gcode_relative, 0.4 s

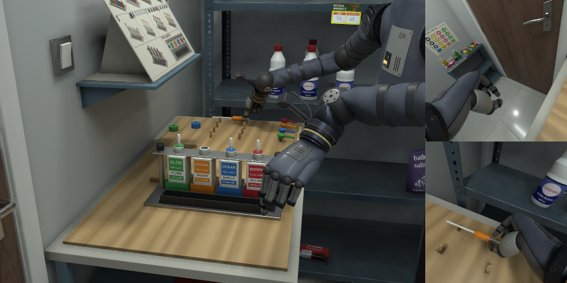R 430 -649 40, 37 -9 -92, -25 -97 0, 7, tips 15 32 125, 15 63 126, 7 44 74, -10 40 66, -21 39 60. L 500 410 203, 24 -5 -97, -69 -71 -14, 0, tips 15 -37 124, 17 -57 126, 6 -44 74, -10 -40 66, -21 -39 60. Base. Camera 628 1144 610, -3 -94 -35, -100 4 -1

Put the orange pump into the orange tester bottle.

T1 G91 G1 X0.9 Y-0.8 Z-3.3 A0.0 B0.0 C0.0 S0.0
T1 M100 (thumb) -0.7 0.8 -0.8
T1 M100 (index) 0.0 -6.2 -0.9
T2 G91 G1 X0.0 Y0.0 Z0.0 A0.0 B0.0 C0.0 S0.2
